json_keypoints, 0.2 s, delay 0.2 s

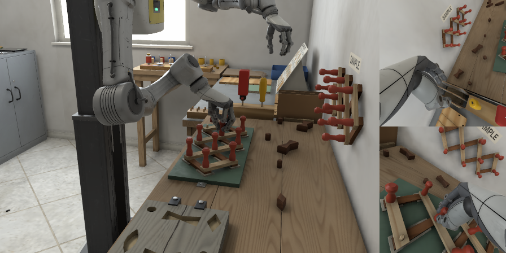R 362 -111 893, 8 4 -100, 96 -26 7, 3, tips 17 40 133, 25 59 134, 6 60 133, -11 47 60. L 561 249 1108, 0 0 -100, -71 71 0, 46, tips 13 -20 134, 26 -82 135, 6 -81 135, -11 -43 71. Camera 413 -1218 1275, -14 94 -33, 99 14 0
{"right": {"points": [352.9, -114.9, 1012.9, 351.0, -107.6, 892.6, 373.5, -113.6, 894.1], "thumb": [16.9, 39.9, 133.2], "index": [25.1, 58.6, 134.3], "middle": [6.2, 60.3, 133.4], "ring": [-11.4, 47.0, 60.4]}, "left": {"points": [560.6, 249.0, 1228.2, 537.6, 272.3, 1108.1, 584.0, 225.7, 1108.2], "thumb": [13.5, -19.6, 134.0], "index": [25.6, -81.7, 135.1], "middle": [6.4, -81.3, 135.3], "ring": [-10.8, -43.5, 71.3]}}

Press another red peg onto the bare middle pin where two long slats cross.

{"right": {"points": [353.2, -115.0, 996.4, 351.7, -107.9, 876.2, 371.0, -113.1, 877.3], "thumb": [18.4, 57.5, 127.2], "index": [24.0, 53.0, 132.4], "middle": [6.2, 52.2, 130.5], "ring": [-11.4, 47.1, 60.4]}, "left": {"points": [561.2, 248.9, 1227.9, 538.3, 272.1, 1107.9, 584.4, 225.6, 1108.0], "thumb": [13.4, -19.8, 134.0], "index": [25.6, -81.9, 135.2], "middle": [6.4, -81.1, 135.2], "ring": [-10.8, -43.5, 70.6]}}
